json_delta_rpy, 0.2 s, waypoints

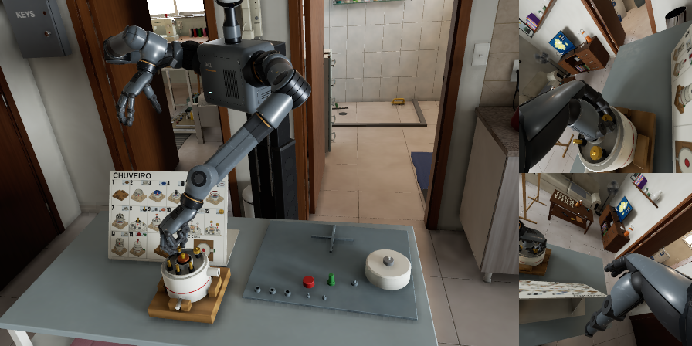R 505 24 1291, 0 0 -100, 100 0 0, 96, tips 17 -13 122, 29 106 123, 6 107 125, -18 107 121. L 657 311 998, 0 0 -100, -96 26 0, 11, tips 17 -34 123, 25 -61 125, 6 -61 125, -14 -43 57. Camera 1138 1142 1717, -63 -61 -48, -66 74 -8

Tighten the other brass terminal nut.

{"right": {"position": {"x": -0.5, "y": 0.0, "z": -0.3}}, "left": {"position": {"x": 2.7, "y": -0.3, "z": 1.2}, "rotation": {"roll": 0.0, "pitch": 0.4, "yaw": 38.5}, "grip": 0.17, "thumb": {"thumb_x": -0.2, "thumb_y": 1.5, "thumb_z": 0.1}, "index": {"index_x": 0.0, "index_y": -3.4, "index_z": 0.1}, "middle": {"middle_x": 0.0, "middle_y": -3.1, "middle_z": 0.3}, "ring": {"ring_x": 0.1, "ring_y": 1.5, "ring_z": 0.0}}}
